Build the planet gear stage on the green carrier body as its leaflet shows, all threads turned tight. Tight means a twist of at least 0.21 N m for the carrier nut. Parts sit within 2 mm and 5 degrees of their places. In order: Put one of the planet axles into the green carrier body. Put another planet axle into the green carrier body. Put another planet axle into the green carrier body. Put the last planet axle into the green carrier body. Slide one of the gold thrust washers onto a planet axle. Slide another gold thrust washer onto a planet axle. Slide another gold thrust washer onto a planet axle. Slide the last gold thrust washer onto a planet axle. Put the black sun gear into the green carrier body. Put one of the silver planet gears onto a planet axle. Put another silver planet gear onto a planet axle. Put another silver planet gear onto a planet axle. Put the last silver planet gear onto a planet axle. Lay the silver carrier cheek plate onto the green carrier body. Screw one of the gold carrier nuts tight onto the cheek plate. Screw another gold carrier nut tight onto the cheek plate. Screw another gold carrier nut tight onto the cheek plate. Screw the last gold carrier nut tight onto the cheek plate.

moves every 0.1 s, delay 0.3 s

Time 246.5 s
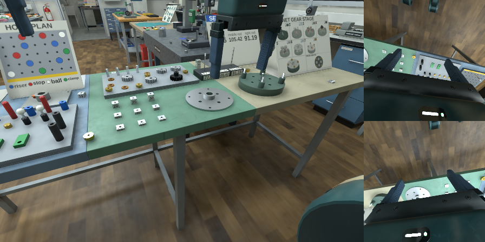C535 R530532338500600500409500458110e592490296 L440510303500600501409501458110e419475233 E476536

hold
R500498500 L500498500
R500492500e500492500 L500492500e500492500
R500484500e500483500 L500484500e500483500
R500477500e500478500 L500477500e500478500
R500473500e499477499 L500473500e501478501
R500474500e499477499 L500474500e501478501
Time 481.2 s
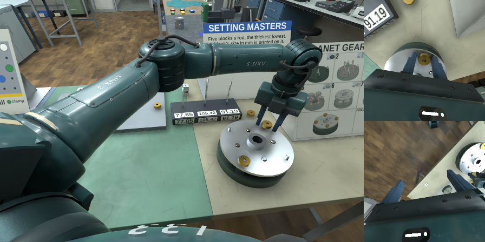C543 R609531269500600500414500550110e609487194 L566595344501600501589500455038e491539330 E530543

L500500500500447499500
L500500500500447500500
L500500500500447500500
L500500500500451499480
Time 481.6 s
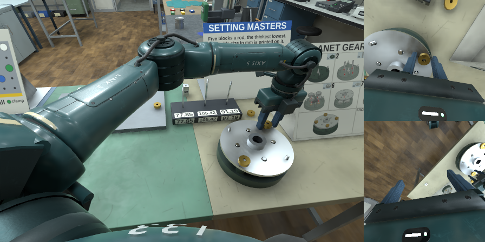C543 R609531269500600500414500550110e609487194 L566595344501600502595498530038e491539331 E530543

L500500500500467499500
L499500500500490500500
L500500500500518500500
L500500500500541501500
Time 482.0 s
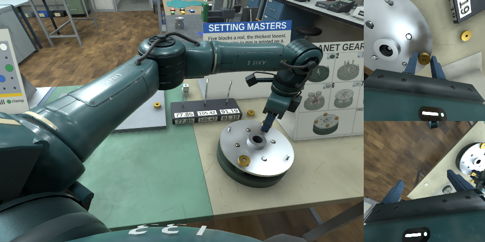C543 R609531269500600500414500550110e609487194 L566595344501600502551498586028e491538330 E530543

L500500500500552501500
L500500500500554501500
L500500501500553501500
L500500501500553501500
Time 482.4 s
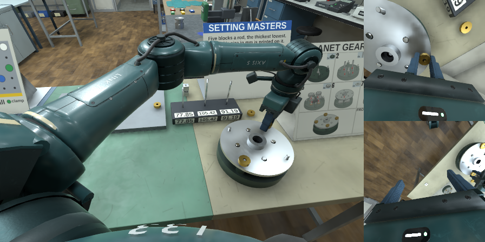C543 R609531269500600500414500550110e609487194 L566595344501600502577498564026e491538331 E530543

L500500501501554502500
L500500501501554502500
L500500501501553502500
L501500501501553501500
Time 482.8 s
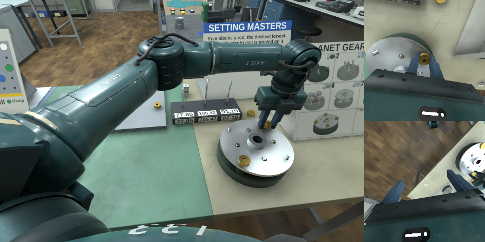C543 R609531269500600500414500550110e609487194 L566595344502600501600498490026e491539331 E530543

L501500501501553502500
L501500501501553502500
L501500501501553501500
L501500500501554501500
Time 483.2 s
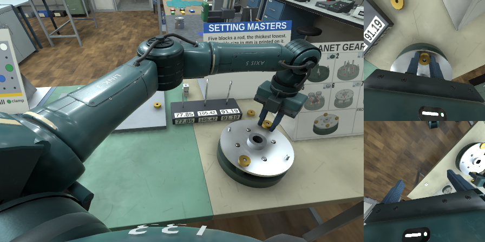C543 R609531269500600500414500550110e609487194 L566595344502600501564500423026e491539331 E530543

L501500500501554501500
L501500500501553501500
L501500500501553501500
L501500500501554501500
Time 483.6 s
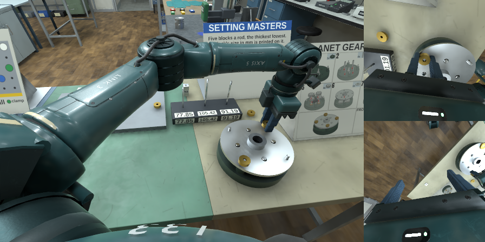C543 R609531269500600500414500550110e609487194 L566595344501600501490501400026e491539331 E530543

L501500500501554501500
L501500500501553501500
L501500500500553501500
L501500500500553501500
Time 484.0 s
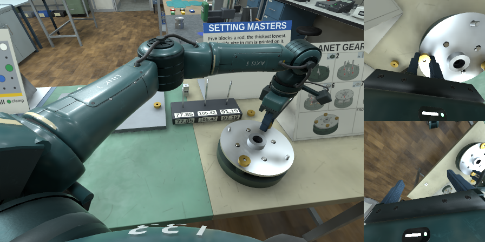C543 R609531269500600500414500550110e609487194 L566595344501600501423502436026e491539331 E530543

L501500500500553502500
L500500500501553502500
L500500500501554502500
L500500500501554502500
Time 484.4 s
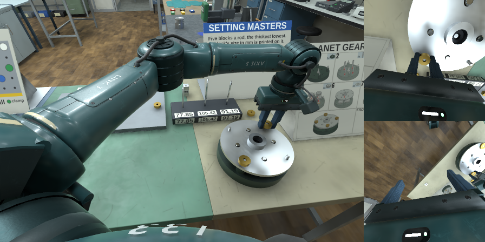C543 R609531269500600500414500550110e609487194 L566595344502600501400502509026e491539331 E530543

L500500500500553502500
L500500500500549502500
L500500500501532501500
hold
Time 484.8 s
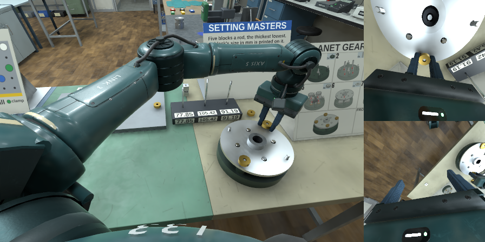C543 R609531269500600500414500550110e609487194 L566595344502600501436500577026e491539331 E530543

hold
hold
L500500500501499500512
L500500500501495500500
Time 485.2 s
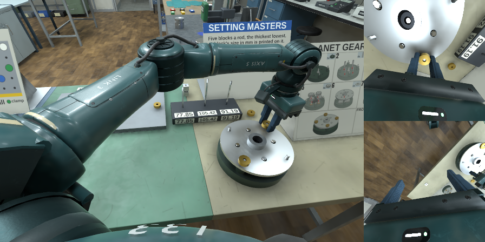C543 R609531269500600500414500550110e609487194 L566595344501600501469500595026e491539331 E530543

L500500500501477500500
L500500500500458500500
L500500500500449499500
L500500500500447499500
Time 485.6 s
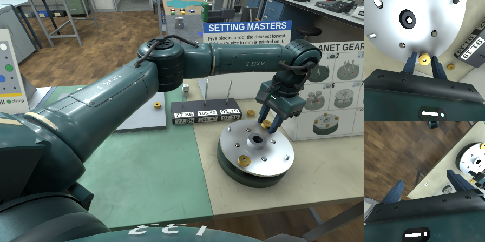C543 R609531269500600500414500550110e609487194 L566595344501600502463499593038e491539331 E530543

L500500500500447499500
L500500500500447499500
L500500500500447499500
L500500500500447499500
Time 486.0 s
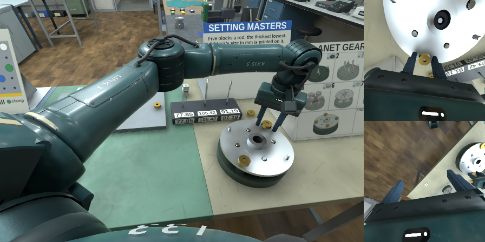C543 R609531269500600500414500550110e609487194 L566595344501600502410500543038e491539331 E530543

L500500500500447499500
L500500500500447499500
L500500500500447499500
L500500500500447499500
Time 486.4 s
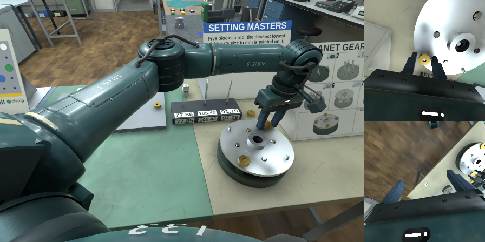C543 R609531269500600500414500550110e609487194 L566595344501600502406501467038e491539331 E530543

L500500500500447499500
L500500500500447499500
L500500500500447499500
L500500500500448499500
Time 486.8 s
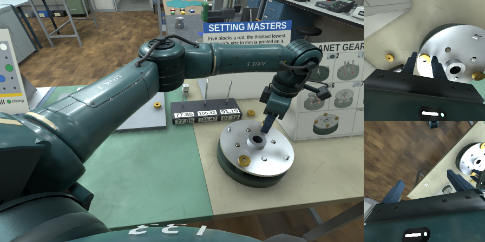C543 R609531269500600500414500550110e609487194 L566595344501600502456502410038e491539330 E530543

L500500500500448499500
L500500500500447499500
L500500500500446499500
L500500500500447499500
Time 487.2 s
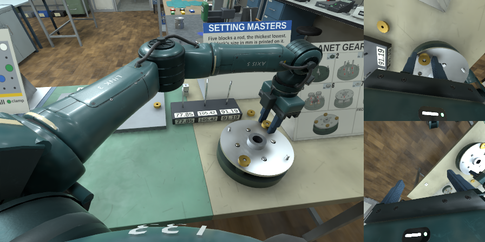C543 R609531269500600500414500550110e609487194 L566595344501600502531501405038e491539330 E530543

L500500500500447499500
L500500500500447499500
L500500500500447499500
Re499500500 L500500500500447499500e501496499
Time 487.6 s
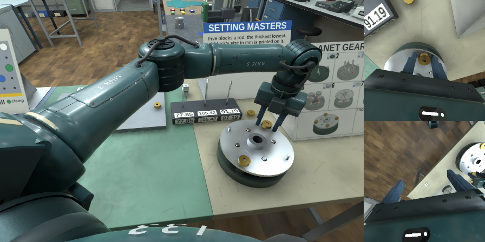C543 R609531269500600500414500550110e609487194 L566595344501600501589500455038e491539331 E530543

L500500500500447499500
L500500500500447499500
L500500500500447499500
L500500500500451500480
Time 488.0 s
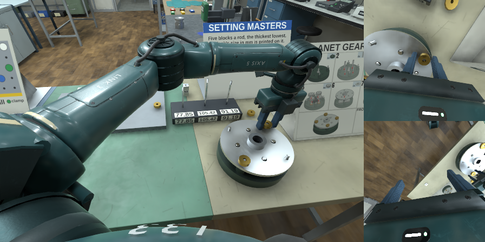C543 R609530269500600500414500550110e609487194 L566595344501600502595498531038e491539331 E530543

L500500500500468500500
L500500500500490500500
L500500500500518500500
L500500500500541501500
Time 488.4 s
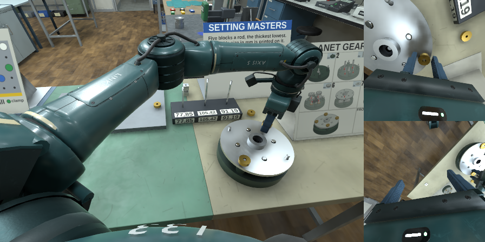C543 R609530269500600500414500550110e609487194 L566595344501600502551498586033e491538330 E530543

L500500501500552501500
L500500501500554501500
L500500501500553501500
L500500501500553501500
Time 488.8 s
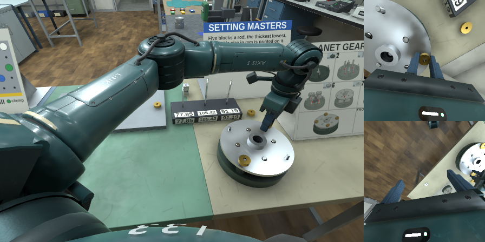C543 R609530269500600500414500550110e609487194 L566595344501600502577498564026e491538331 E530543

L500500501500553502500
L500500501501553502500
L501500501501553501500
L501500501501554501500
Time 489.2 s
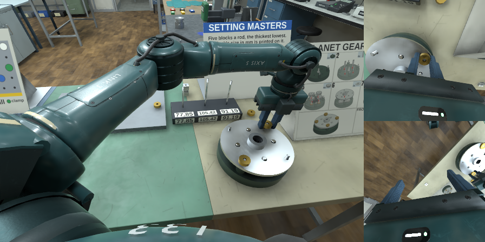C543 R609530269500600500414500550110e609487194 L566595344502600501600498491026e491539331 E530543

L501500501501554502500
L501500501501553502500
L501500501501553501500
L501500501501554501500
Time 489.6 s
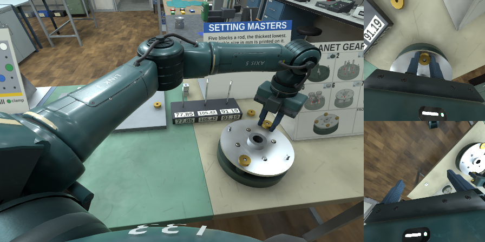C543 R609530269500600500414500550110e609487194 L566595344502600501564500423026e491539331 E530543

L501500500501554501500
L501500500501554501500
L501500500501553501500
L501500500501553501500
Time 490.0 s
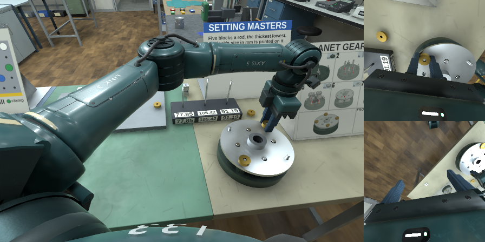C543 R609530269500600500414500550110e609487194 L566595344501600501491501400026e491539331 E530543

L501500500500554501500
L501500500500554501500
L501500500500554501500
L501500500500553501500
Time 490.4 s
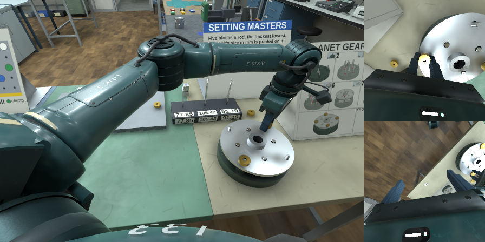C543 R609530269500600500414500550110e609487194 L566595344501600502424502436026e491539331 E530543

L501500500500553502500
L500500500501554502500
L500500500501554501500
L500500500500553502500
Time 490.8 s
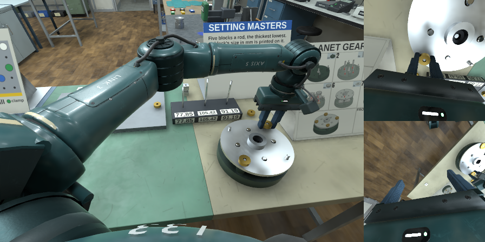C543 R609530269500600500414500550110e609487194 L566595344502600501400502508026e491539331 E530543

L500500500501553502500
L500500500501550501500
L500500500501532501500
L500500500501512501500
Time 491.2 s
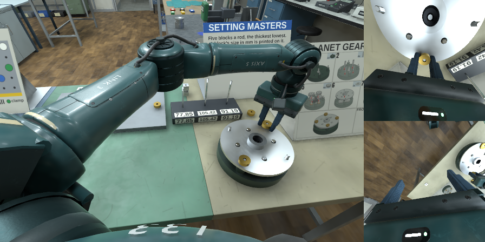C543 R609530269500600500414500550110e609487194 L566595344502600501436500577026e491539331 E530543

hold
hold
L500500500501500501510
hold
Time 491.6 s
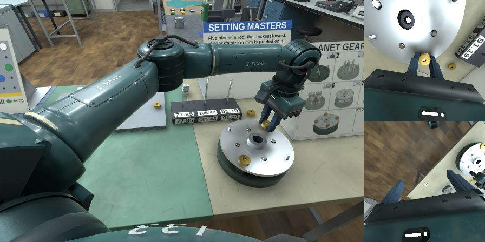C543 R609530269500600500414500550110e609487194 L566595344502600501469500595026e491539331 E530543

hold
hold
L500500500500497500500
L500500500500478500500
L500500500500458499500
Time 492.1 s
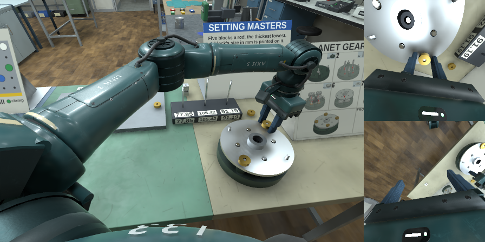C543 R609530269500600500414500550110e609487194 L566595344501600502469499595036e491539331 E530543

L500500500500449499500
L500500500500447499500
L500500500500447499500
L500500500500447499500
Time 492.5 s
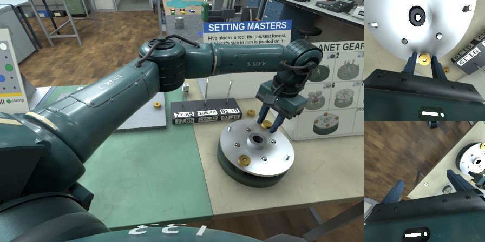C543 R609530269500600500414500550110e609487194 L566595344501600502441499581036e491539330 E530543

L500500500500447499500
L500500500500447499500
L500500500500447499500
L500500500500446499500
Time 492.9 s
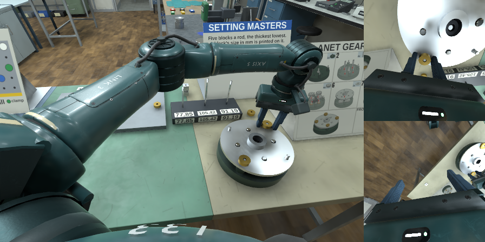C543 R609530269500600500414500550110e609487194 L566595344501600502401501516036e491539330 E530543

L500500500500446499500
L500500500500446499500
L500500500500447499500
L500500500500447499500
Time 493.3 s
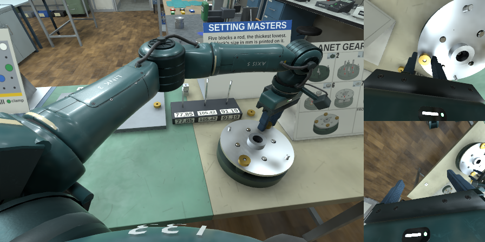C543 R609530269500600500414500550110e609487194 L566595344501600502419502442036e492539330 E530543

L500500500500447499500
L500500500500446499500
L500500500500447499500
L500500500500447499500
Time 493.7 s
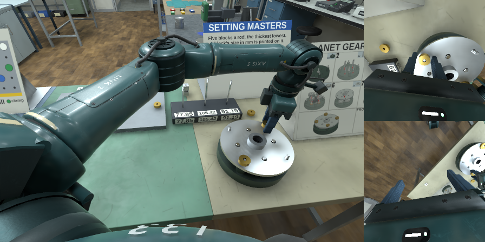C543 R609530269500600500414500550110e609487194 L566595344501600501483502401036e492539330 E530543

L500500500500447499500
L500500500500446499500
L500500500500447499500
L500500500500447499500
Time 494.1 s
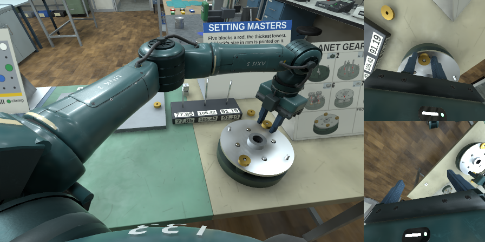C543 R609530269500600500414500550110e609487194 L566595344501600501558500419036e491539330 E530543

L500500500500447500500
Re499500500 L500500500500450500500e501496499
L500500500500468500500
hold
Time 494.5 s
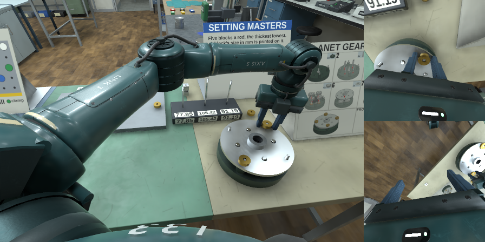C543 R609530269500600500414500550110e609487194 L566595344501600501599499483036e491539331 E530543

L500500500500498500500
L500500500500500500482
hold
hold
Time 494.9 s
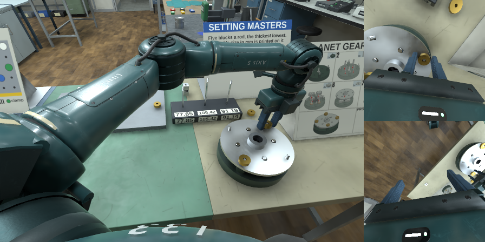C543 R609530269500600500414500550110e609487194 L566595344501600501595499531036e492538330 E530543

hold
L501500500500504499500
L501500500500523500500
L501500500500544500500
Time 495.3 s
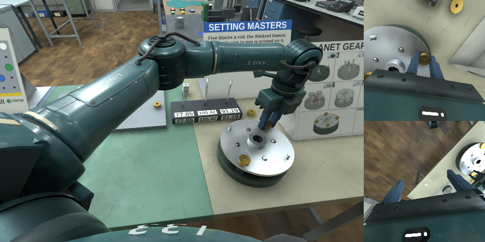C543 R609530269500600500414500550110e609487194 L566595344500600501595499531026e492538330 E530543

L501500500500554501490
L500500500500557501500
L500500500500557501500
L500500500500556501500
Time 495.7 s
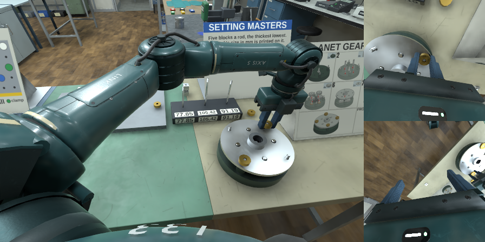C543 R609530269500600500414500550110e609487194 L566595344501600501600499499026e491538330 E530543

L500500500501557502500
L500500500501557502500
L500500500500498500500
hold
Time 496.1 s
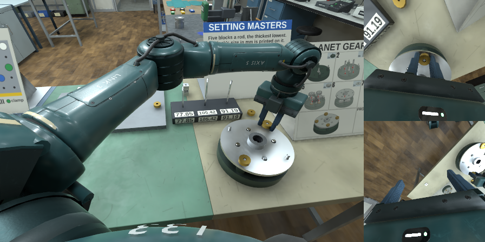C543 R609530269500600500414500550110e609487194 L566595344502600501567500426026e491539331 E530543

hold
hold
hold
L500500500500509500500
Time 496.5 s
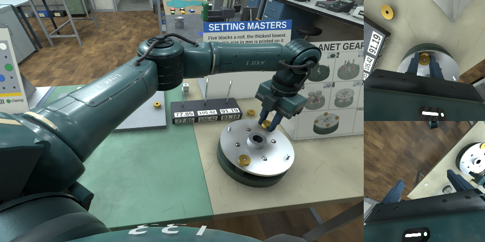C543 R609530269500600500414500550110e609487194 L566595344502600501552500415026e491539331 E530543

L500500500500517500500
L500500500500514500500
hold
hold
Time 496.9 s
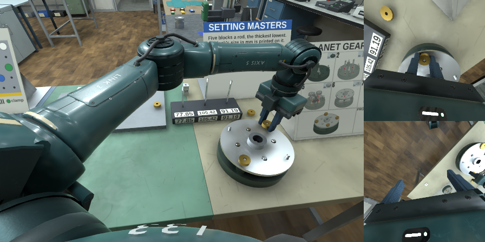C543 R609530269500600500414500550110e609487194 L566595344502600501545500411026e491539331 E530543

L500500500500522500500
L500500500501543500500
L500500500501552501500
L500500500501554501500
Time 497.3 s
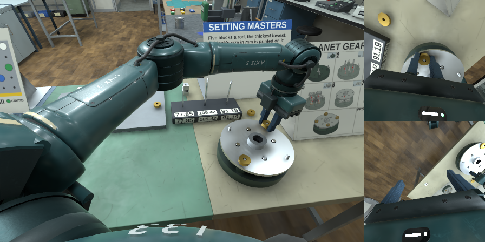C543 R609530269500600500414500550110e609487194 L566595344502600501534500406026e491539331 E530543

L500500500501554501500
L500500500501554501500
L500500500501554501500
L500500500501554500500
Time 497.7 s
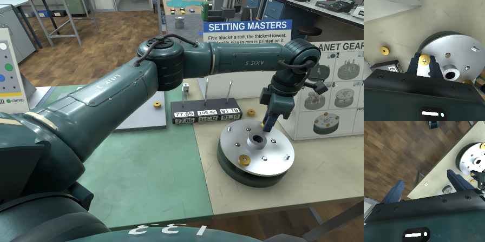C543 R609530269500600500414500550110e609487194 L566595344502600500460501409026e491539331 E530543

L500500500501554500500
L500500500500483500500
hold
hold
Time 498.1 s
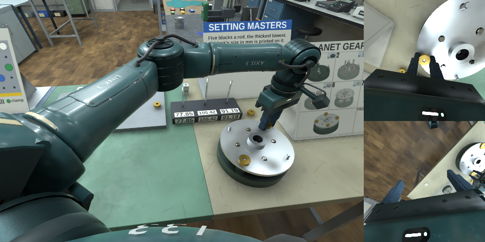C543 R609530269500600500414500550110e608487194 L566595344502600500407502463026e491539331 E530543

hold
hold
L500500500500508500500
L500500500500516500500
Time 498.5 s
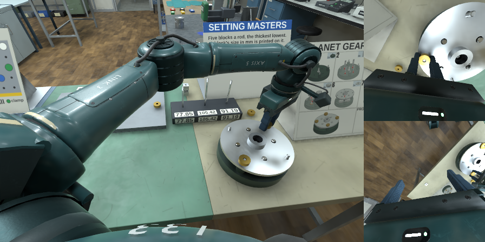C543 R609530269500600500414500550110e608487194 L566595344502600500418502442026e491539331 E530543

L500500500500514500500
L500500500500507500500
hold
hold
